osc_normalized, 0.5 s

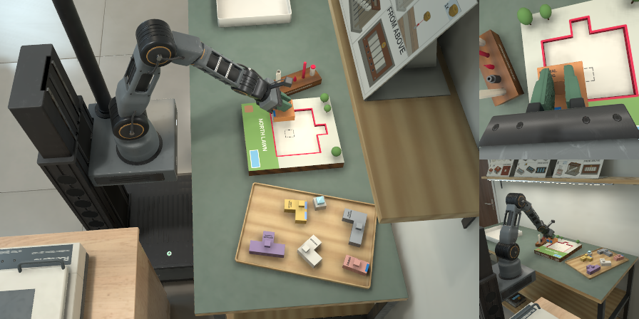R 562 75 133, 72 2 -70, 3 -100 0, 17. Base. Camera 378 -943 1485, 1 51 -86, 100 -6 -2

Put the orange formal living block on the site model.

[0.012, 0.012, -0.188, 0.000, 0.000, 0.000, 1.00, 0.000, 0.000, 0.000]
